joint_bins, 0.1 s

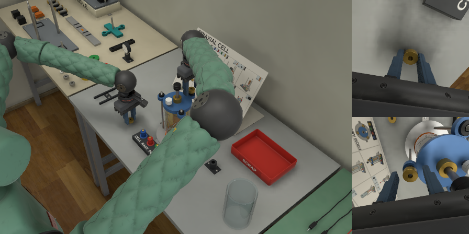R joints 125 7 -123 81 -49 73 144, 826 113 228, 0 0 -100, -100 -4 0, 47. L joints 105 61 -112 120 92 -79 152, 657 312 24, -1 0 -100, -100 -8 1, 27. Torso joints 523. Base. Camera 82 -666 1151, 46 54 -71, 76 -65 -1

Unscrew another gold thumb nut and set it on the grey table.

128 128 128 128 128 128 128 110 128 128 128 128 128 128 128 0 128 128 128 128
